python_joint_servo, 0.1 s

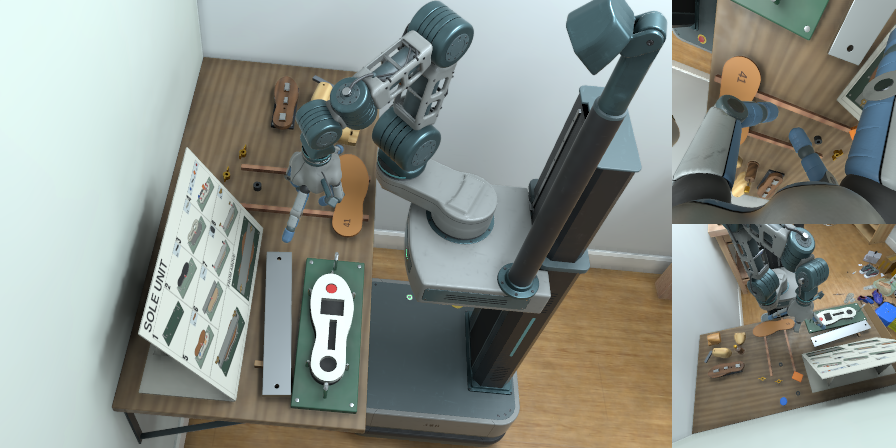R joints 26 -69 -15 132 16 67 50, 397 38 140, 1 -14 -99, 93 -36 6, 25, tips 0 -22 158, 124 0 138, 0 22 158, -124 0 138. Torso joints 572. Base. Camera 364 986 1357, -1 -58 -81, -100 -7 7
arm.servo_j([0.449, -1.202, -0.265, 2.308, 0.276, 1.174, 0.875])
arm.gripper.move(0.025)
arm.move_thumb(0.000, -0.022, 0.158)
arm.move_index(0.124, 0.000, 0.138)
arm.move_middle(0.000, 0.022, 0.158)
arm.move_ring(-0.124, 0.000, 0.138)
torso.move(0.572)
base.move(0.000, 0.000, 0.000)

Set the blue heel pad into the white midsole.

arm.servo_j([0.523, -1.135, -0.175, 2.217, 0.449, 1.168, 0.585])
arm.gripper.move(0.026)
arm.move_thumb(0.000, -0.023, 0.158)
arm.move_index(0.123, 0.000, 0.138)
arm.move_ring(-0.123, 0.000, 0.138)
